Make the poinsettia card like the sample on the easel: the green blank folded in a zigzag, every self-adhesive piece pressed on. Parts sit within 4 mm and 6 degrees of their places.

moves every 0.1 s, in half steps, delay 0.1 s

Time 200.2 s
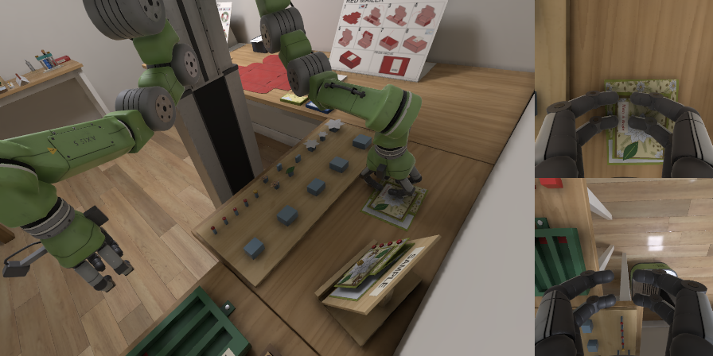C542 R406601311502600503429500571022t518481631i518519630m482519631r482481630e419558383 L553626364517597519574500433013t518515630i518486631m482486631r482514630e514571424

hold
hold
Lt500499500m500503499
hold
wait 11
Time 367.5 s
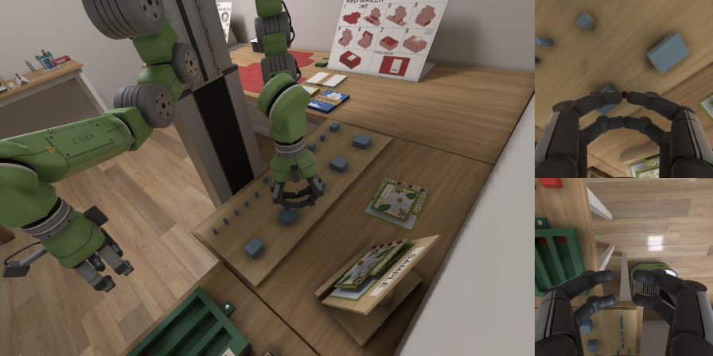C542 R406601311503600503429500571022t518481631i518519630m482519631r482481630e419556384 L499617352500600492600501506004t519510631i518490631m482494630r482506629e495571433

L607500529499496498500
L607500529
L607500529499496498500
L608500528
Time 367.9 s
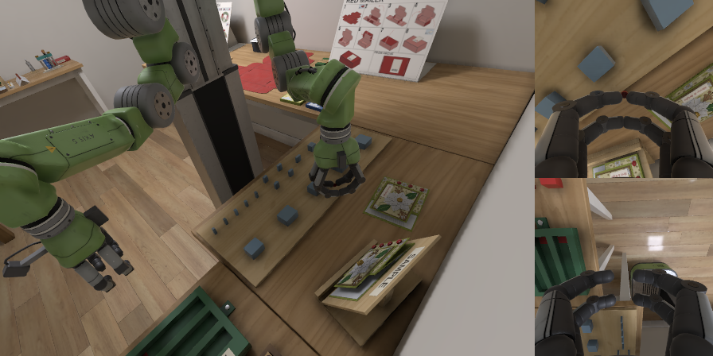C542 R406601311503600503429500571022t518481631i518519630m482519631r482481630e419556384 L522617358500600491600501509004t519510631i518490631m482494630r482506629e503572436

L608500528499496498500
L607500529
L601498527500496500500
L581498522
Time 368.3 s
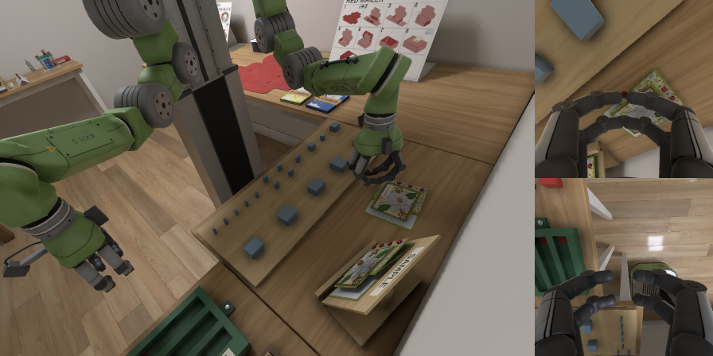C542 R406601311503600503429500571022t518481631i518519630m482519631r482481630e419556384 L546618364500600491599501511004t519510631i518490631m482494630r482506629e511572438

L556498517501498497500
L527500509
hold
L499498503
